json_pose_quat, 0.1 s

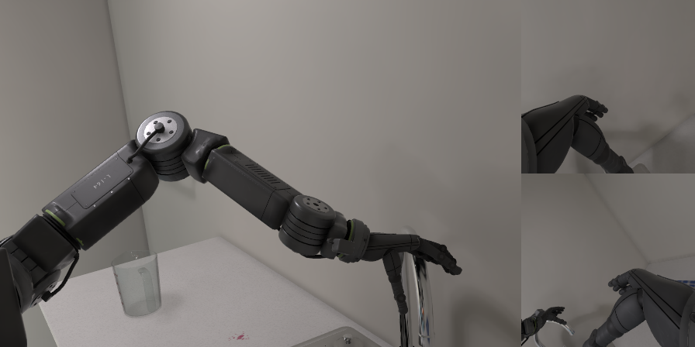R 494 -51 376, 23 96 -14, 97 -22 5, 81, tips 13 -10 103, 18 89 104, 3 90 105, -11 90 102, -24 88 86. L 678 338 315, 51 -10 -85, -73 -57 -37, 81, tips 13 10 103, 18 -90 104, 4 -90 105, -11 -90 102, -24 -88 86. Camera 727 -519 733, -31 92 -25, 95 29 -11
{"right": {"position": [0.494, -0.051, 0.376], "rotation": [0.393, -0.579, -0.484, -0.526], "gripper": 0.081, "thumb": [0.013, -0.010, 0.103], "index": [0.018, 0.089, 0.104], "middle": [0.003, 0.090, 0.105], "ring": [-0.011, 0.090, 0.102], "little": [-0.024, 0.088, 0.086]}, "left": {"position": [0.678, 0.338, 0.315], "rotation": [0.079, -0.847, 0.456, -0.261], "gripper": 0.081, "thumb": [0.013, 0.010, 0.103], "index": [0.018, -0.090, 0.104], "middle": [0.004, -0.090, 0.105], "ring": [-0.011, -0.090, 0.102], "little": [-0.024, -0.088, 0.086]}}

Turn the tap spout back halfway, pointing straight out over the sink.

{"right": {"position": [0.493, -0.051, 0.377], "rotation": [0.393, -0.578, -0.484, -0.527]}, "left": {"position": [0.644, 0.336, 0.310], "rotation": [0.091, -0.858, 0.441, -0.247], "index": [0.018, -0.089, 0.104]}}
